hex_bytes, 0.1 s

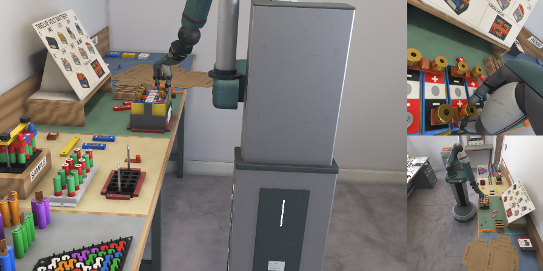R -132 478 1646, 0 100 2, -73 -1 68, 13, tips 16 27 125, 16 66 126, 7 45 69. Base. Camera 1431, 1 37 93, 100 -4 0

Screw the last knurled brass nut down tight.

800800800800800800EB67C183580083C7CF801800800800800800800
